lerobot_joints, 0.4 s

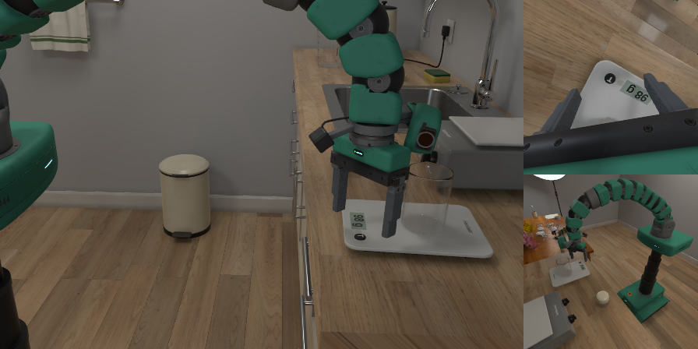R joints 22 21 -10 11 10 24 -47, 703 -104 56, -1 0 -100, -63 77 1, 91. Torso joints 400. Camera 572 -812 417, -3 92 -39, 100 4 1
{"j1.pos": 22.0, "j2.pos": 20.6, "j3.pos": -9.9, "j4.pos": 11.3, "j5.pos": 9.6, "j6.pos": 24.0, "j7.pos": -46.8, "grip.pos": 82, "t1.pos": 400.5}

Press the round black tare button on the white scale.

{"j1.pos": 22.0, "j2.pos": 20.7, "j3.pos": -9.9, "j4.pos": 11.4, "j5.pos": 9.6, "j6.pos": 23.8, "j7.pos": -46.8, "grip.pos": 46, "t1.pos": 400.4}
